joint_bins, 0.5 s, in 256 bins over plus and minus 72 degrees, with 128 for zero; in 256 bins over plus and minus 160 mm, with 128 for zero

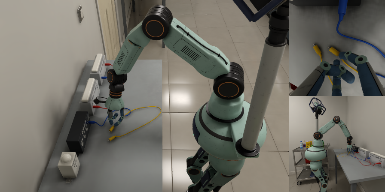R joints 12 42 106 45 32 62, 513 -16 32, 14 35 -93, -37 -85 -37, 21, tips 0 28 103, 12 7 146, -12 7 147. Torso joints 322. Base. Camera 272 828 982, 6 -74 -67, -100 -5 -4

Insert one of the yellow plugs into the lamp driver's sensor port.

127 131 126 130 127 126 39 128 128 128 128 128 128 128 128 128 128 128 128 128
